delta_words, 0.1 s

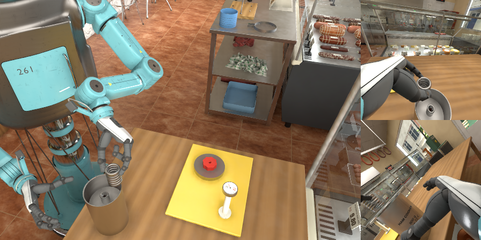R -324 681 422, 100 3 2, 2 0 -100, 96, tips 15 -23 117, 21 116 117, 4 117 118. L -173 568 444, -14 69 -71, -98 0 19, 21, tips 15 -22 124, 16 -71 125, 7 -45 63. Base. Camera 799, 0 67 75, 100 -1 0

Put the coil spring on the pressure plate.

R right 0t500500500i500500500m500501500 L left 29 up 1 near 13 cw 3 close 15t501485497i501513497m500500500
